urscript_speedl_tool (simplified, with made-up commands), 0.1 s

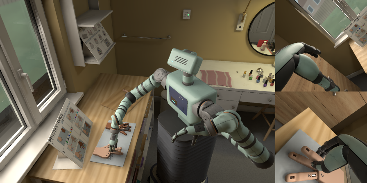R -184 1090 886, 0 100 1, -36 1 -93, 13, tips 12 24 104, 18 49 105, 3 50 105. L 175 681 586, -42 91 -2, 91 42 4, 81, tips 13 10 103, 18 -89 104, 3 -90 105. Base. Camera 1930, -2 58 82, 100 3 0

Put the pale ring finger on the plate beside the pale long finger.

right: speedl(in_tool([0.021, 0.071, 0.003, -0.02, 0.02, -0.07]), a=5)
right: rq_move(255)
right: set_thumb([0.000, 0.000, 0.000])
right: set_index([0.000, 0.000, 0.000])
right: set_middle([0.000, 0.000, 0.000])
left: speedl(in_tool([0.000, 0.000, 0.000, 0.00, 0.00, 0.00]), a=5)
left: rq_move(0)
left: set_thumb([0.000, 0.000, 0.000])
left: set_index([0.000, 0.000, 0.000])
left: set_middle([0.000, 0.000, 0.000])
set_base([0.000, 0.000, 0.00])
